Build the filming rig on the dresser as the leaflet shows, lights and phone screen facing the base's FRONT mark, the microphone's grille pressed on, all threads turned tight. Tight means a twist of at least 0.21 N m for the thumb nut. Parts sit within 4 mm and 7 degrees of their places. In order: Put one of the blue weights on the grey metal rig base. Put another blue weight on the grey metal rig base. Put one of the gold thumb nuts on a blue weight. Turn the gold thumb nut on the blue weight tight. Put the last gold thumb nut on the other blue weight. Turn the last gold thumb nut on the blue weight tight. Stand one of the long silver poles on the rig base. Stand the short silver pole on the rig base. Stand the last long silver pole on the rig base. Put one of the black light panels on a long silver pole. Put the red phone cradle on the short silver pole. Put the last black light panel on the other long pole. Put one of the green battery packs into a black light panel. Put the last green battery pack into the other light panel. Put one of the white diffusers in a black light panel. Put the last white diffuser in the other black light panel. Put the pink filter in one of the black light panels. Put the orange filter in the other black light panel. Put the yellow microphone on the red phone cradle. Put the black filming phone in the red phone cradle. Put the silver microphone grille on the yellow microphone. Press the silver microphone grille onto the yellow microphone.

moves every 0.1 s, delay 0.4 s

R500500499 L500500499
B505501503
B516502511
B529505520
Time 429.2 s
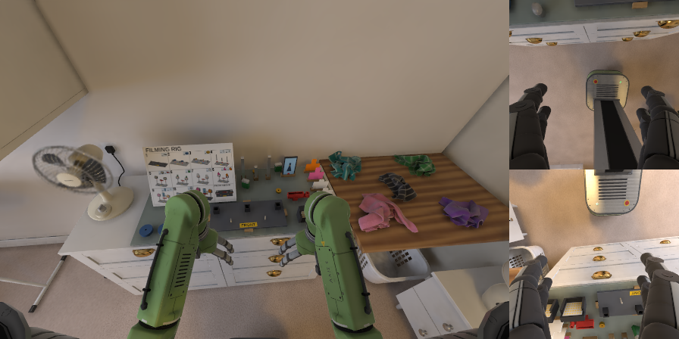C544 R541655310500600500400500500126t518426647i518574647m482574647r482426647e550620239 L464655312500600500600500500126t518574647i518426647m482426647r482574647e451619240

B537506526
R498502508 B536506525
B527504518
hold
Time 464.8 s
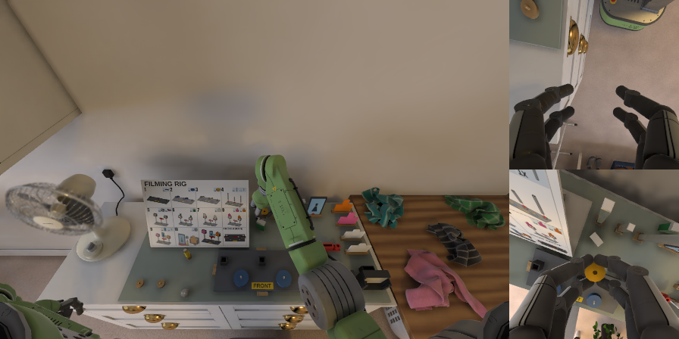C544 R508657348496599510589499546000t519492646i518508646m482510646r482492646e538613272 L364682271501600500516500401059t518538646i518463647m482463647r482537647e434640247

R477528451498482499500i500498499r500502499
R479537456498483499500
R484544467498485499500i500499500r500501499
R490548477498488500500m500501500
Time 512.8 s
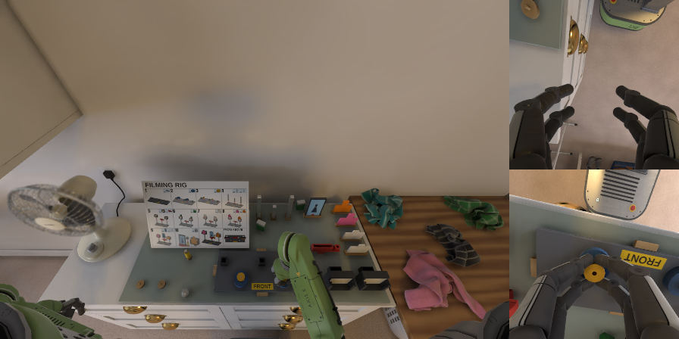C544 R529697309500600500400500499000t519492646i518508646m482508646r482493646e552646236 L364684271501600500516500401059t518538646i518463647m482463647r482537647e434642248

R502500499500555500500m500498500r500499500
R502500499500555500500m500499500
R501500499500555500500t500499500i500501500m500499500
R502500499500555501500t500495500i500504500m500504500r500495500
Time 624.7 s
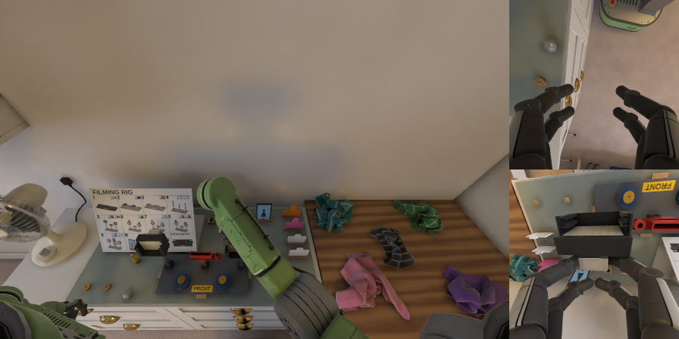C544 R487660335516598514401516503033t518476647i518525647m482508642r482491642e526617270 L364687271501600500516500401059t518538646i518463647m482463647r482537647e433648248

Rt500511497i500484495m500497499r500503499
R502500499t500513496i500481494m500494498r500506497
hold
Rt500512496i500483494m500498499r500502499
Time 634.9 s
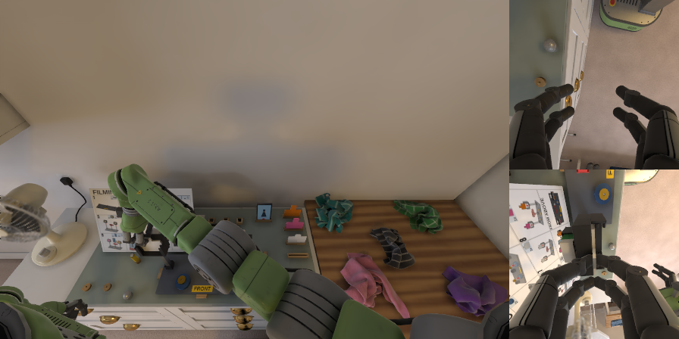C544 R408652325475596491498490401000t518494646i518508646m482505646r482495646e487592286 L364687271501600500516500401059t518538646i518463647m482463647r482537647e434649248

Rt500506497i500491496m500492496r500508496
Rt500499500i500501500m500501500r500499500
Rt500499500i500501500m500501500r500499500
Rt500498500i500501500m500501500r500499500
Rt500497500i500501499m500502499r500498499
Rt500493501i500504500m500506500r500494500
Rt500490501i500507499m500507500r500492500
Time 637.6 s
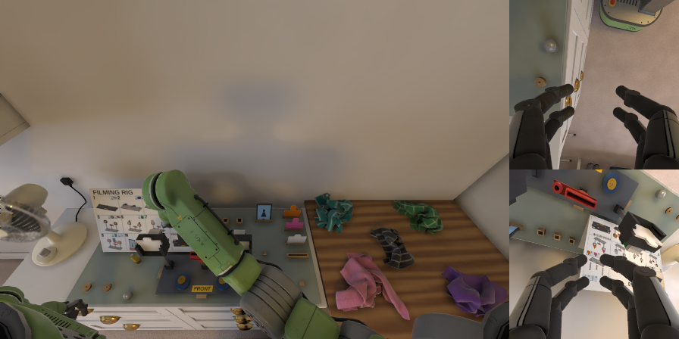C544 R446638337483592536404493473016t519483646i518516646m482516647r482484646e512616272 L364688271501600500516500401059t518538646i518463647m482463647r482537647e434649248

R549514509503539495500
R552517510503539496500
R554519510503537496500e508498508 Le499501500
R555521510502534495500
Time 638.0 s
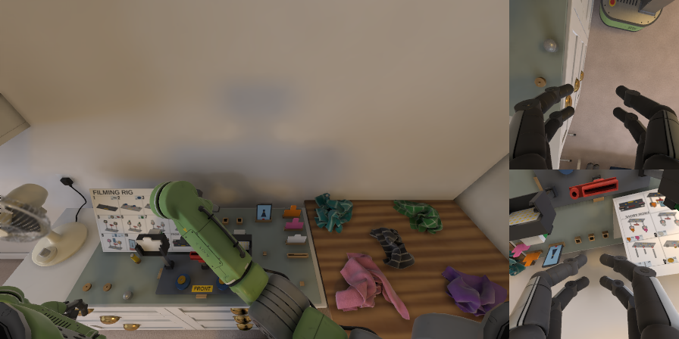C544 R465642341509589545405495530016t519483646i518516646m482516647r482484646e514619270 L364688271501600500516500401059t518538646i518463647m482463647r482537647e434649248

R556523509501532495500
R555525508501528496500
R554526507501524496500
R553528506500521497500
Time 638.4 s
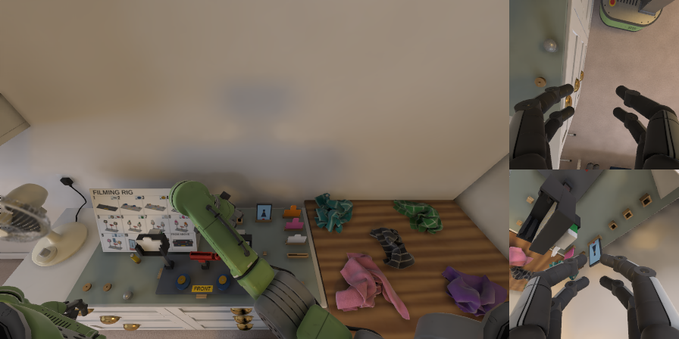C544 R489649345538586534436497577016t519483646i518516646m482516647r482484646e519619273 L364688271501600500516500401059t518538646i518463647m482463647r482537647e434649248

R552531506500518497500
R550534505500515498500
R548535504500512498500
R545537503500510498500
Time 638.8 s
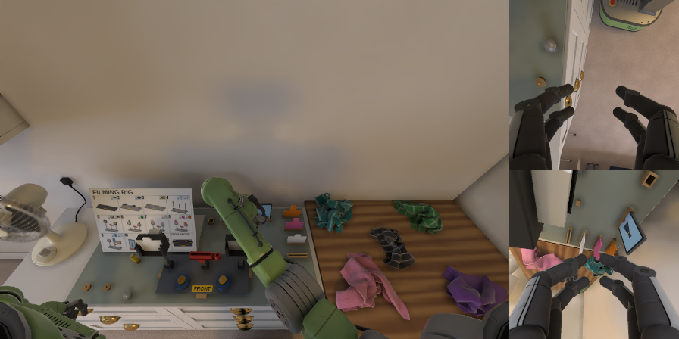C544 R513660349553583516472499596016t519483646i518516646m482516647r482484646e525623278 L364687271501600500516500401059t518538646i518463647m482463647r482537647e433649248

R541538502500508499500
R530532501501505500500
R520523499501502500500
R510511499
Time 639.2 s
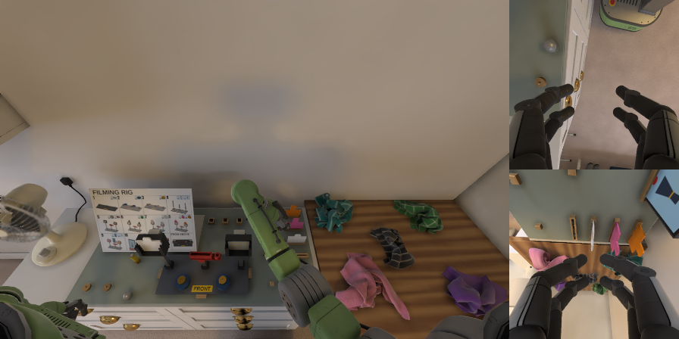C544 R536678351559581502495501600016t519483646i518516646m482516647r482484646e533631280 L364687271501600500516500401059t518538646i518463647m482463647r482537647e433649248

hold
hold
hold
R507509499
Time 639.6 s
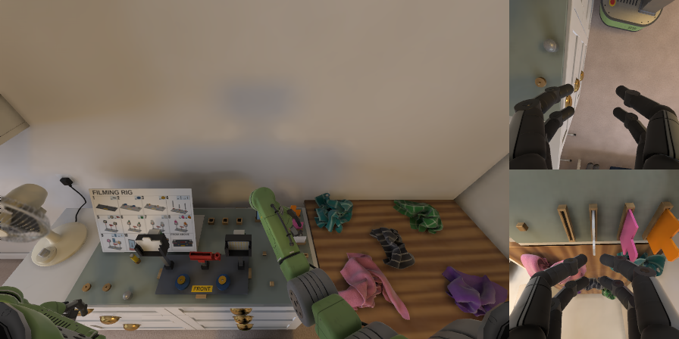C544 R546689351559581499501501600016t519483646i518516646m482516647r482484646e536635279 L364687270501600500516500401059t518538646i518463647m482463647r482537647e433649247

R513518498
R514520498
R512516499t500502500i500498500m500497500r500502500
R508509499t500504500i500496500m500495500r500504500
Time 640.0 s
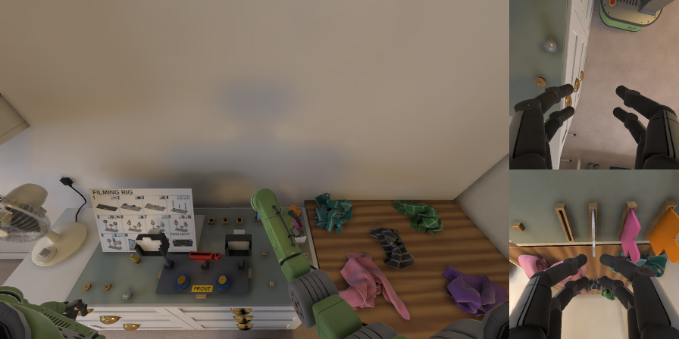C544 R546689351559581500500500600016t519483646i518516646m482516647r482484646e537636279 L364688271501600500516500401059t518538646i518463647m482463647r482537647e433649248

Rt500504500i500496500m500495500
R501500499t500504500i500496500m500495500r500504500
Rt500504500i500496500m500495500r500504500
Rt500504500i500496500m500495500r500504500
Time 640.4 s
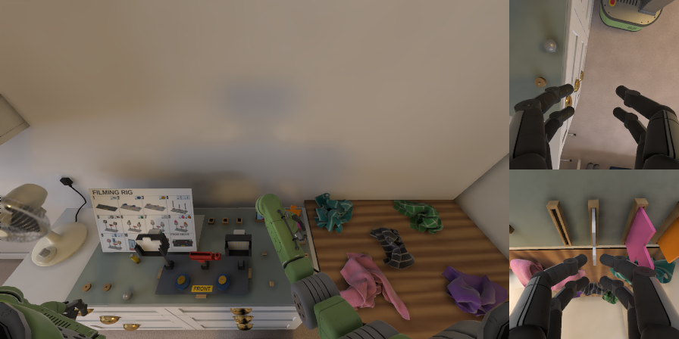C544 R551697351559581499500501600015t519484646i518515646m482514647r482485646e538638278 L364687271501600500516500401059t518538646i518463647m482463647r482537647e433649247

Rt500504500i500495500m500495500r500504500
Rt500504500i500495500r500504500
Rt499500500i500499500m500499500r500502500
Rt499508496i500488494m500488494r500511495
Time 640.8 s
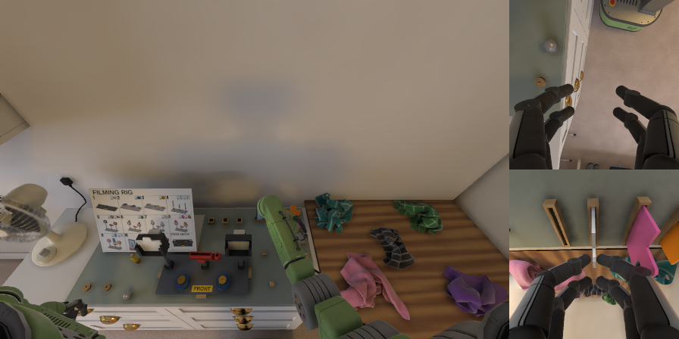C544 R552697351559581500500500600003t519490646i518510646m482508647r482491646e539638278 L364688271501600500516500401059t518538646i518463647m482463647r482537647e433649248

Rt500516491i500476486m500476486r500522487
Rt500522487i500469480m500469479r500530480
R501497499t500521488i500471481r500529481
R501488499500499500500i500471482
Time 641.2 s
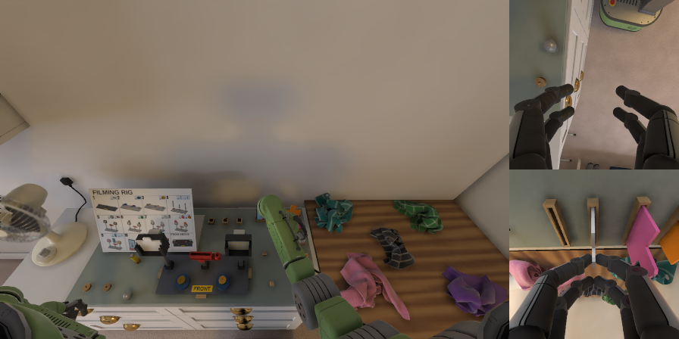C544 R552697351559581500500500600001t518491647i518509647m482506647r482492647e539638278 L364687271501600500516500401059t518538646i518463647m482463647r482537647e433649248

R501477499500496500500m500471481r500528482
R494467498501485500500e502497483 Le500501500
R487460498501474500500
R482458496501466500500
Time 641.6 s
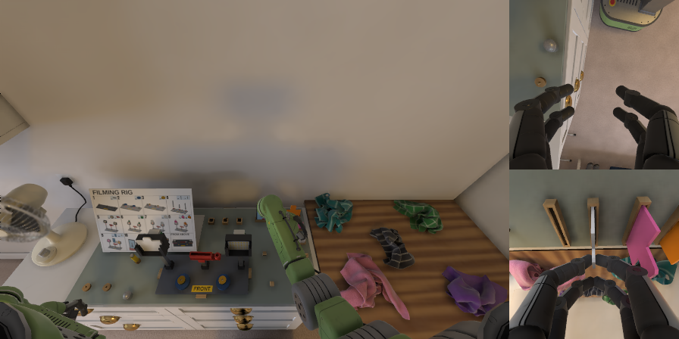C544 R552696351559581500500501600000t518493646i518507646m482504646r482494645e539638278 L364687271501600500516500401059t518538646i518463647m482463647r482537647e433649247

R479459495501462500500
R479462494501461500500
R480465494501462500500
R480468493500462501500
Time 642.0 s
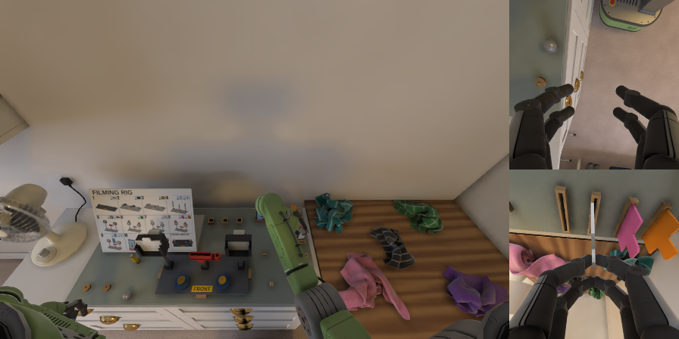C544 R548681351556581517472499596000t518493646i518507646m482504646r482494645e541638266 L364688270501600500516500401059t518538646i518463647m482463647r482537647e433649247

R479469493500461501500
R479470492501461501500
R479471490501462501500
R479472489500462501500
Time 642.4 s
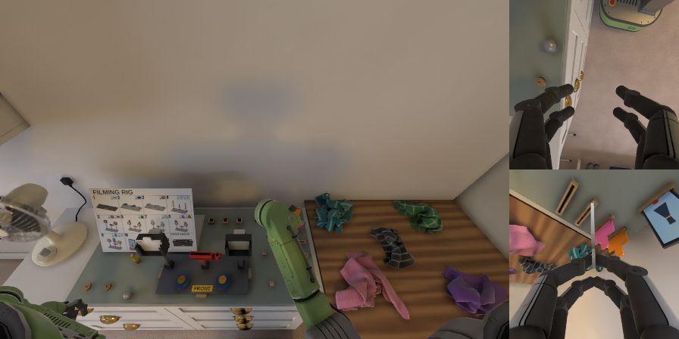C544 R537665350536581546424498565000t518493646i518507646m482504646r482494645e545639253 L364687271501600500516500401059t518538646i518463647m482463647r482537647e433649248

R479473490500462501500
R478474490500461501500
R476475489500461501500
R475476487499461501500
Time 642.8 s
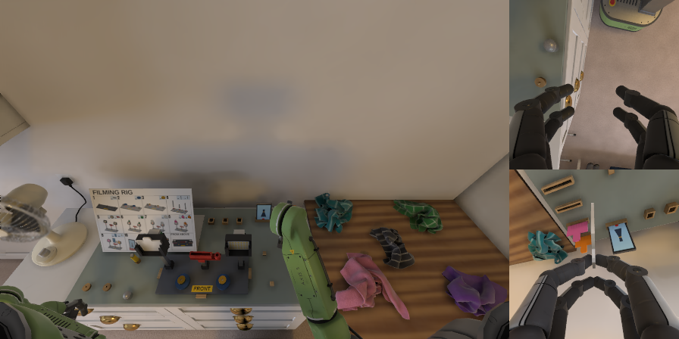C544 R526652347504581559401496512000t518493646i518507646m482504646r482494645e549638246 L364688271501600500516500401059t518538646i518463647m482463647r482537647e433649248

R474477486499461501500
R471477485499461501500e497481522 Le500501500
R468478483499462501500
R465480480499462501500
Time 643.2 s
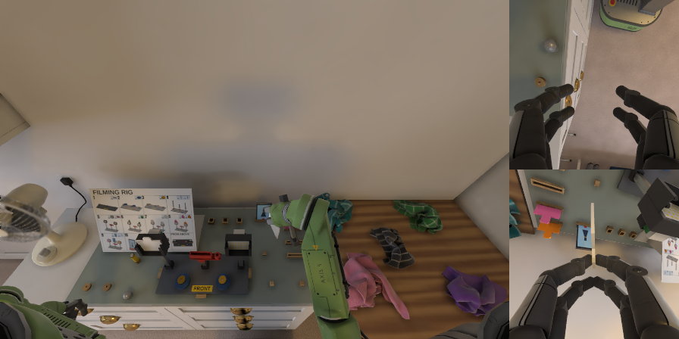C544 R515641342470581551411495455000t518493646i518507646m482504646r482494645e548634250 L364687271501600500516500401059t518538646i518463647m482463647r482537647e433649248

R463484478499462501500i499471482
R465494478499467501500i499471482
R471506480499474500500i499471482
R484516487499483500500i499471482
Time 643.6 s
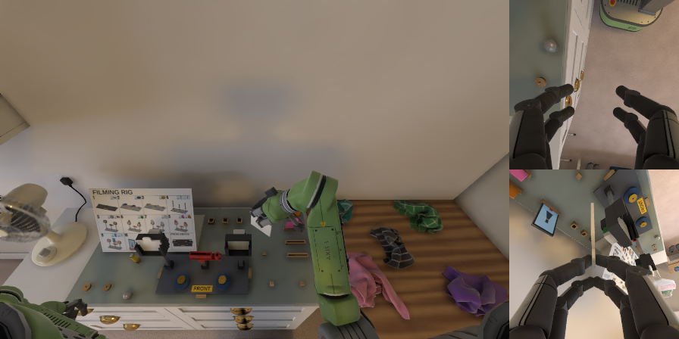C544 R500631334446581525451494413000t518493646i518507646m482504646r482494645e546625260 L364687271500600500516500401059t518538646i518463647m482463647r482537647e433649248

R495519494500491501500i498471482
R500514498500496501500i498471482
R502505499500499500500i498471482
R502500499i498471482
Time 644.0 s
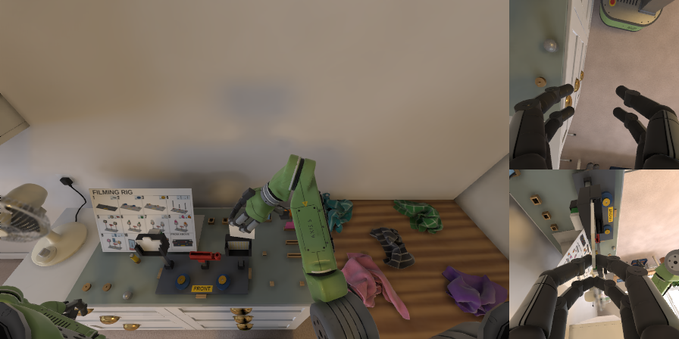C544 R486632325441581496496492400000t518493646i518507646m482504646r482494645e543621265 L364687271501600500516500401059t518538646i518463647m482463647r482537647e433649248

Ri498471482
R500500499i498471482
R499504501i498471482
R499507503499500500500i498471482
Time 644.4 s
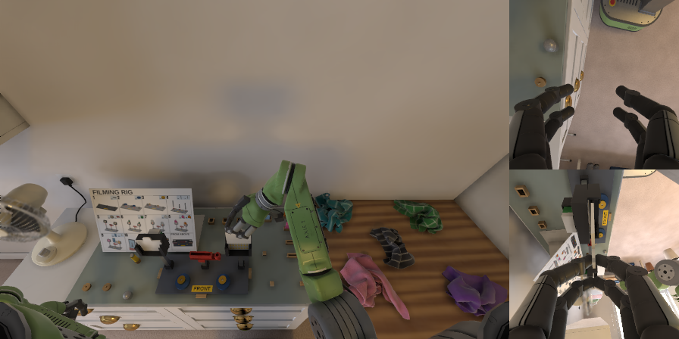C544 R485635325441581494500492400000t518493646i518507646m482504646r482494645e543622264 L364687271500600500516500401059t518538646i518463647m482463647r482537647e433649248

R500510501t501520489i498471482
R501513499i498471482
R501518498i498471482
R501521497i498471482e502514495
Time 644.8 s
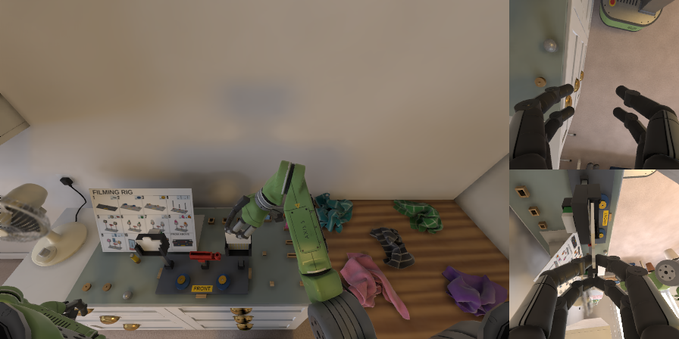C544 R484637325441581493500491400000t518493646i518507646m482504646r482494645e543623265 L364687271501600500516500401059t518538646i518463647m482463647r482537647e433649248

R501522497i498471482e501520497 Le499501500
R501520497i498471482e500521498 Le500499500
R501512498i498471482e500512499
Ri498471482e500503499
